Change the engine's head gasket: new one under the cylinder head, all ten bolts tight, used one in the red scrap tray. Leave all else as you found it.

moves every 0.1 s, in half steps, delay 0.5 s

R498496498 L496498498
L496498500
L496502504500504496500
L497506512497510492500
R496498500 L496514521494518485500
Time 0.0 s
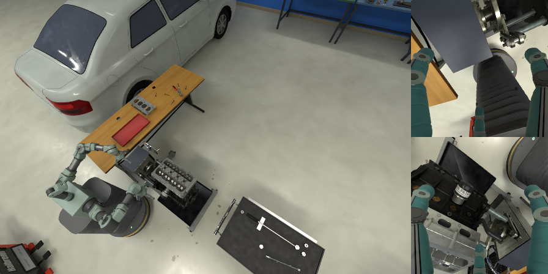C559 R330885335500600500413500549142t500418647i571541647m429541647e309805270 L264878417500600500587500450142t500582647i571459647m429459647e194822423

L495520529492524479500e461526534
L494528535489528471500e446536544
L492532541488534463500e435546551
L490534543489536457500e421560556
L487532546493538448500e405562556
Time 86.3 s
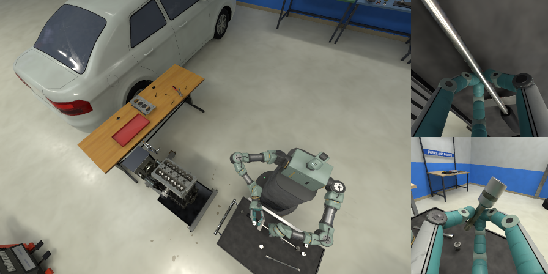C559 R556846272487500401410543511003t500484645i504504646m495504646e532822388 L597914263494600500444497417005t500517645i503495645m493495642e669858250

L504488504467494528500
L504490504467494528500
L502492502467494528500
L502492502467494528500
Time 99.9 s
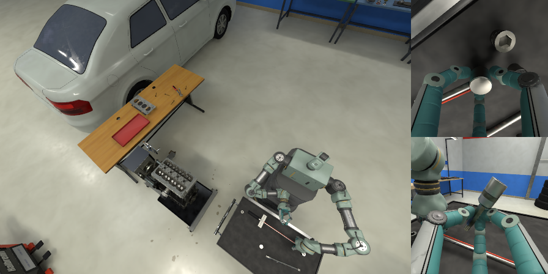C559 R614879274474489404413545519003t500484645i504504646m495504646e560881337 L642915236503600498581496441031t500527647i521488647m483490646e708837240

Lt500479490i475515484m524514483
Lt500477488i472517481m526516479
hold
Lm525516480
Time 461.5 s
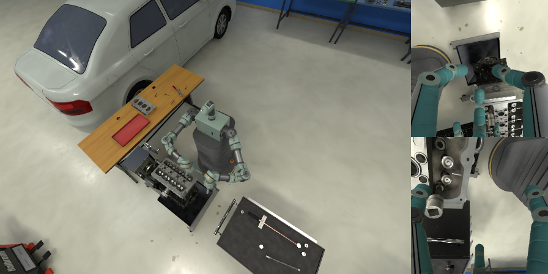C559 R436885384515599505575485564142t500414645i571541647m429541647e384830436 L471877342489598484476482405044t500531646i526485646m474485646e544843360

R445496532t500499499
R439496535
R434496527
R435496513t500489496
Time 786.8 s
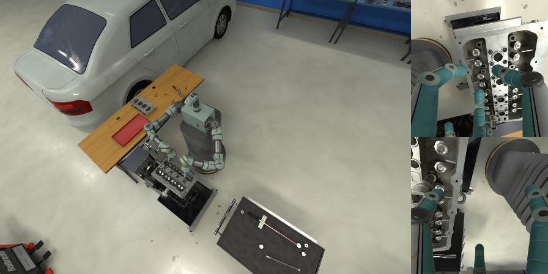C559 R389882421513599505575486565142t500428650i571541647m429541647e337827472 L422876378490598485475483405045t500530647i526485646m474485646e493842383

R560498494t500509504
R523500512t500511505
R476498523t500505502
R445496532t500500499
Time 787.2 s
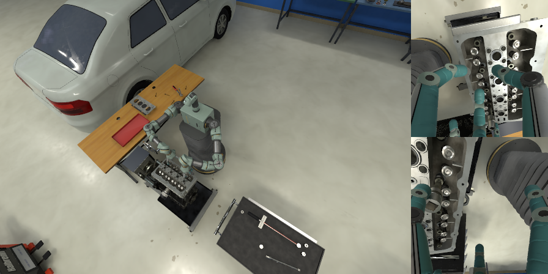C559 R389883418513599506576486564142t500412644i571541647m429541647e338827471 L421876377491598485475484405045t500530647i526485646m474485646e493842383

R439496535t500498499
R432496527t500494498e460514538
R431496513t500486496e469508531
R465498494t500482494e494510505
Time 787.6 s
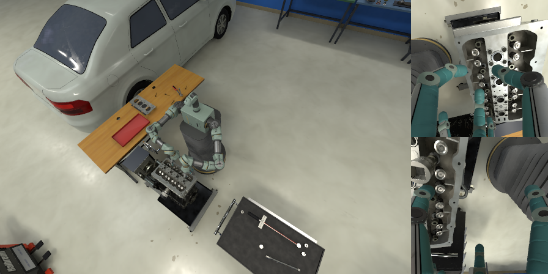C559 R398883416513599506575486564142t500419647i571541647m429541647e344827465 L422876377490598485475483405045t500530647i526485646m474485646e493842383

R518502482t500492497e524504475
R556498474t500500499
R565496471t500503501
R564498481
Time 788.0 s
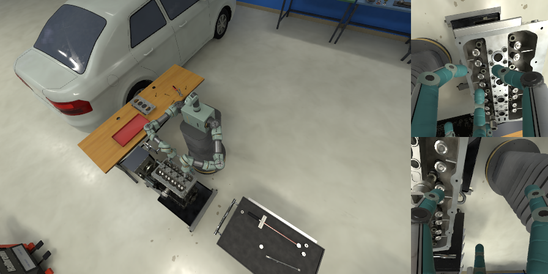C559 R389882421514599505574486565141t500429650i571541647m429541647e337827472 L422876378490598485475483405045t500530647i526485646m474485646e493842383

R560498494t500510505
R521500512t500512506
R476498523t500506503
R445496532t500500499
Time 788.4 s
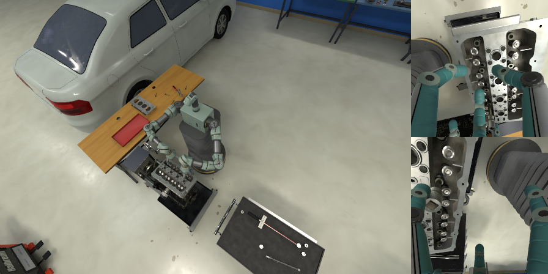C559 R389883418513599505576486564142t500412644i571541647m429541647e338828471 L421876377491598485475484405045t500530647i526485646m474485646e493841383

R439496535t500498499
R432496527t500493497
R431496513t500485495
R467498493t500481494
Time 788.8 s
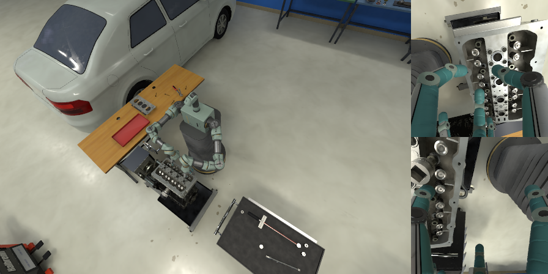C559 R398883416513599506575486564142t500420648i571541647m429541647e344827465 L422876377490598485475483405045t500530647i526485646m474485646e493841383

R520500480t500491497
R558498474t500501500
R563496471
R562496481t500505502
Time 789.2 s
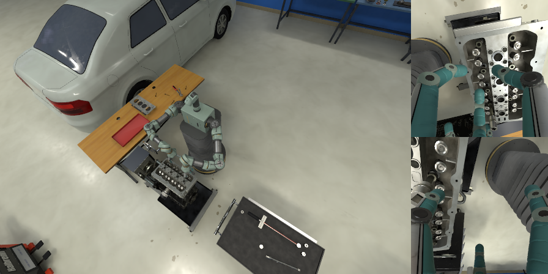C559 R389882421514599505575486565141t500429650i571541647m429541647e337828472 L422876378490598485475483405045t500530647i526485646m474485646e493841383

R560500494t500509504
R521500512t500511505
R476498523t500505502
R443496532t500501500
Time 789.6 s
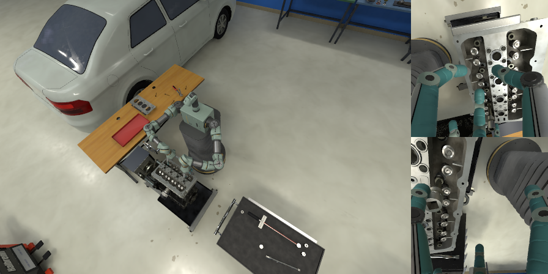C559 R390882417514599505576486564142t500412644i571541647m429541647e338827471 L421876377491598486475484405045t500530647i526485646m474485646e493842383

R439496535t500498499
R432496527t500493498
R429496515t500486496
R444496504t500482494
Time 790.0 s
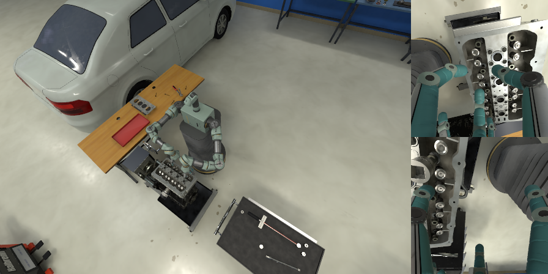C559 R398882416513599506575486564142t500420647i571541647m429541647e344827465 L422876377490598485475483405045t500530647i526485646m474485646e493841383

R474498501t500493497
Rt500500499
R504496504t500503501
hold
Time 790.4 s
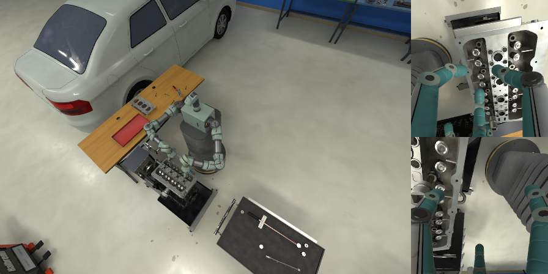C559 R389882421514599505575486565142t500428650i571541647m429541647e337827472 L422876378490598485475483405045t500530647i526485646m474485646e493841383

hold
hold
R521500492
R544500481
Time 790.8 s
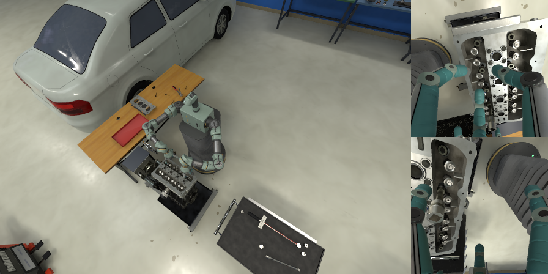C559 R383882421514599505575486564142t500417646i571541647m429541647e334827475 L421876377490598485475484405045t500530647i526485646m474485646e493842383

R562500473
R561498471
R564498479
R561500492t500508504
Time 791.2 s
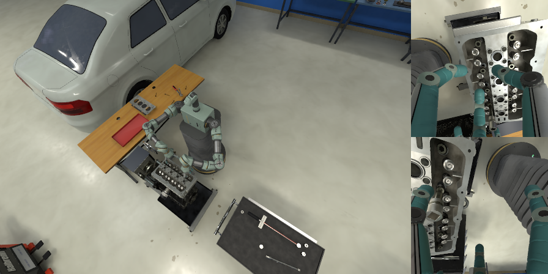C559 R384882421514599505575486564142t500418646i571541647m429541647e334827475 L421876377490598485475483405045t500530647i526485646m474485646e493842383

R525500511t500512505
R478496524t500507503
R445496532t500501500
R437496535t500498499
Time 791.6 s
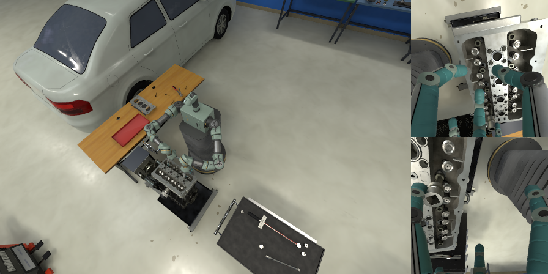C559 R392882416513599505576487563142t500409643i571541647m429541647e339826469 L421876377491598485475483405045t500530647i526485646m474485646e493842383

R432496527t500493498
R431496513t500486495
R469496493t500482494
R522498482t500494497
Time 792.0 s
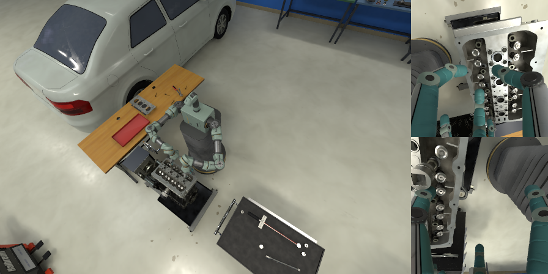C559 R396882417513599505575486564142t500421648i571541647m429541647e342826467 L422876377490598485475483405045t500530647i526485646m474485646e493841383

R558498474t500501500
R563496471t500503501
R562496479t500505502
R560500494t500510505
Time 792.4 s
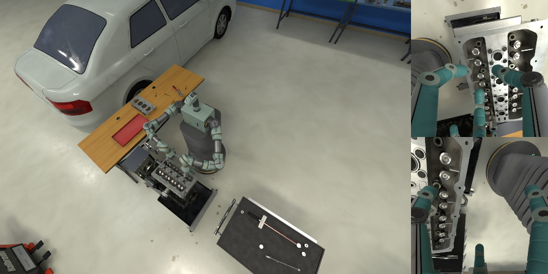C559 R385882421514599505575486564142t500417646i571541647m429541647e335827474 L421876378490598485475483405045t500530647i526485646m474485646e493842383

R523500512t500512505
R476498525
R445496532t500500499
R439496535t500497499
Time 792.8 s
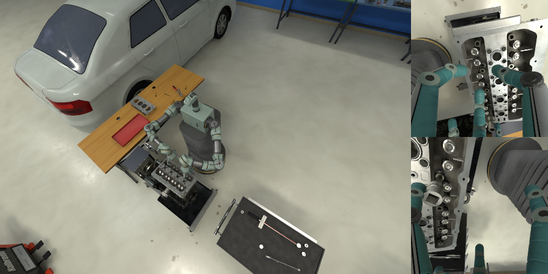C559 R393882415513599505576487564142t500409643i571541647m429541647e341826467 L421876377490598485475483405045t500530647i526485646m474485646e493841383

R432498527e462510538
R431498513t500485496e469514531
R467498493t500481494e496508504
R520496480t500492497e524500475
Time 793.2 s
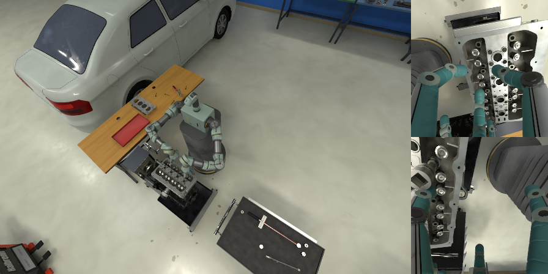C559 R396882417514599505575486565142t500422648i571541647m429541647e342826467 L422876377490598485475483405045t500530647i526485646m474485646e493841383

R555496472t500501500
R564498473
R562498481t500504502
R560502494t500509504
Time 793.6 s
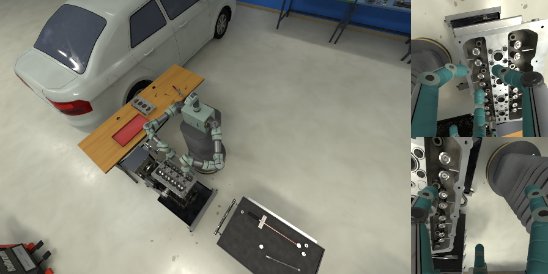C559 R385882421514599505575486564142t500417646i571541647m429541647e335827474 L421876378491598485475483405045t500530647i526485646m474485646e493842383

R521502512t500512505
R476498523t500505502
R443496532t500500499
R439496535t500498499
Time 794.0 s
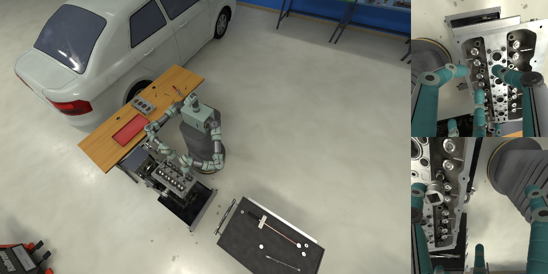C559 R394881416513599505576487564142t500410643i571541647m429541647e341826467 L421876377490598485475483405045t500530647i526485646m474485646e493842383

R432496527t500493498
R429496515t500486496
R444498504t500482494
R476498501t500493497
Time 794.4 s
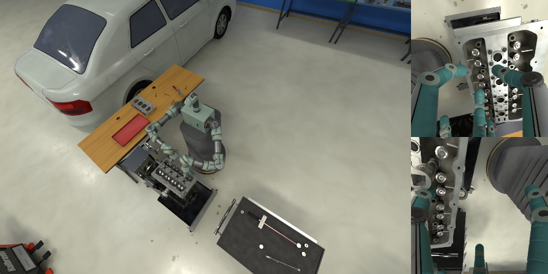C559 R395881418514599505575486565142t500424649i571541647m429541647e340826468 L422876377490598485475483405045t500530647i526485646m474485646e493842383

Rt500501500
hold
hold
hold
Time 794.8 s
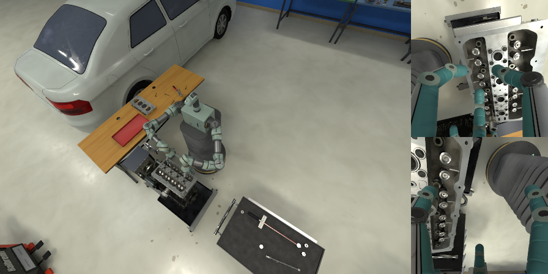C559 R385881422514599505575486565142t500419647i571541647m429541647e335827474 L421876378490598485475483405045t500530647i526485646m474485646e493842383

hold
R521500492
R544502481
R562500473
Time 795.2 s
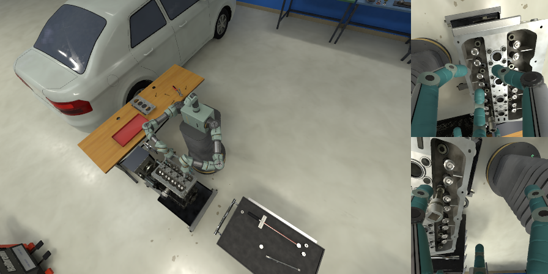C559 R384881421514599505575486564142t500417646i571541647m429541647e334826475 L421876377490598485475483405045t500530647i526485646m474485646e493842383

R559498472
R562498479
R561502492t500509504
R525502511t500512505
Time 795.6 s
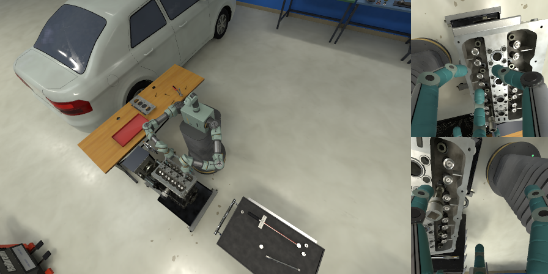C559 R385881421514599505575486564142t500418646i571541647m429541647e334826475 L421876377490598485475483405045t500530647i526485646m474485646e493842383

R478498524
R443496532t500501501
R437496535t500498500
R432496527t500493498
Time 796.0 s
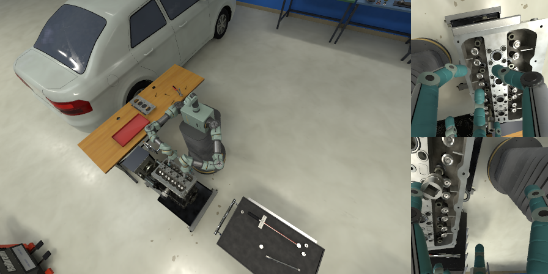C559 R396882415513599506576486564142t500414645i571541647m429541647e343826466 L421876377490598485475484405045t500530647i526485646m474485646e493842383

R431496513t500486495
R461496490t500483494
R506496477t500494497
R541496472t500501500
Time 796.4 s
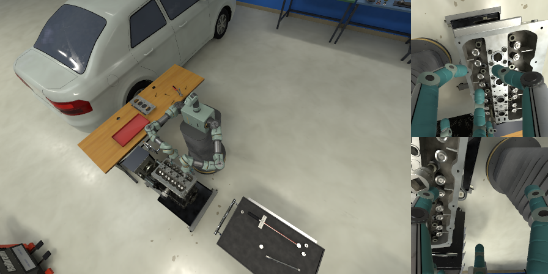C559 R393881420514599506574486566140t500430651i571541647m429541647e339826470 L422876377490598485475483404045t500530647i526485646m474485646e493842383

R551496473
R554496474
R554498478t500504502
R556502498t500507503
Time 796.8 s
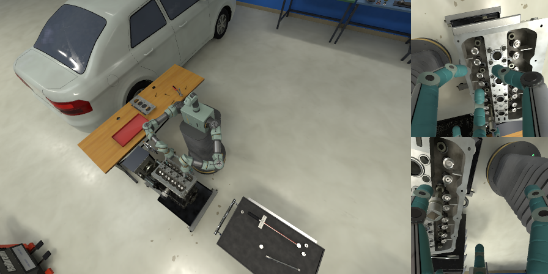C559 R385881420514599505575486564142t500415646i571541647m429541647e336826473 L421876377491598485475484405045t500530647i526485646m474485646e493842383

R548506521t500507503
R518504534t500502501
R481500534t500499500
R455498531
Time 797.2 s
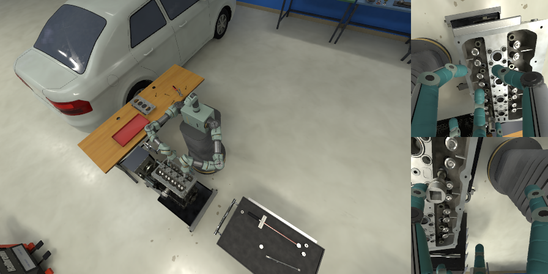C559 R392881415513599505576486564142t500413644i571541647m429541647e341826468 L421876377490598485475483405045t500530647i526485646m474485646e493842383

R449496531t500499499
R449498533e462512536
R445496528t500495498e464512536
R440494506t500492497
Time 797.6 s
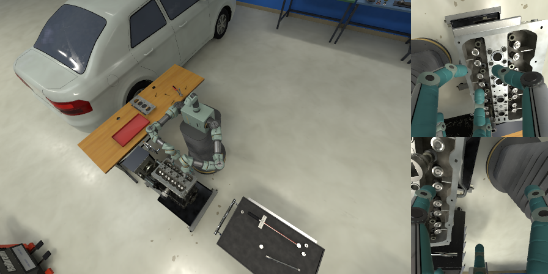C559 R399882417513599505575486564142t500420647i571541647m429541647e344826465 L422876377490598485475483405045t500530647i526485646m474485646e493842383

R448490485
R481490472t500499500
R519494472
R546496475t500501501
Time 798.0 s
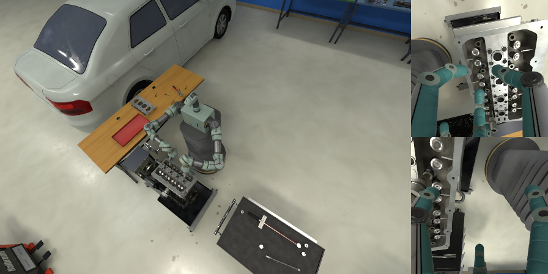C559 R392882423514599505575486565142t500423648i571541647m429541647e338826471 L422876377490598485475483405045t500530647i526485646m474485646e493842383

R552498474t500501500
R549498473
R554498476t500504501
R558502498t500507503
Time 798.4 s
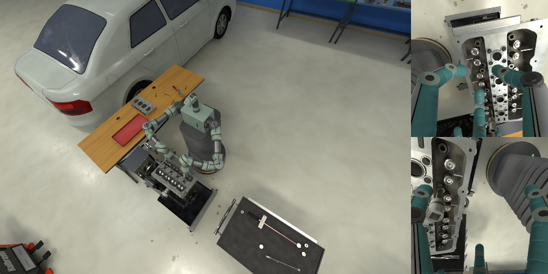C559 R385881419514599506575486564142t500417646i571541647m429541647e336827473 L421876377490598485475483405045t500530647i526485646m474485646e493842383

R552506521t500506502
R520504534t500501501
R481500534t500499500
R453496533
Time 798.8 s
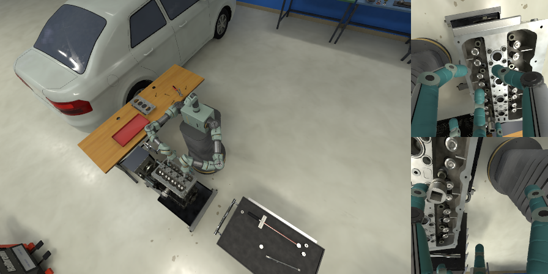C559 R392881415513599505576486564142t500413645i571541647m429541647e341826468 L421876377490598485475483405045t500530647i526485646m474485646e493842383

R447496532
R447498534
R443498528t500494498
R440494506t500491496
